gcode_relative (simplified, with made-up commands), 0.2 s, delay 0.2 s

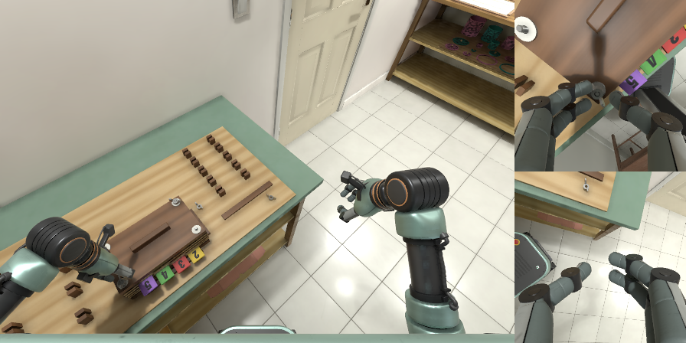R 440 -226 1066, 39 16 -91, 81 -53 26, 19, tips 0 -19 146, 12 18 147, -12 17 147. L 285 352 968, 0 0 -100, -16 -99 0, 19, tips 0 19 145, 12 -17 147, -12 -18 147. Base. Head 0 54. Camera 124 1 1641, 58 0 -81, 0 -100 0

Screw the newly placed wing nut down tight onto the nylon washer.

T1 G91 G1 X0.0 Y0.0 Z0.0 A0.0 B0.0 C0.0 S19.0
T2 G91 G1 X-1.2 Y0.4 Z-0.5 A0.0 B0.0 C-10.5 S18.9
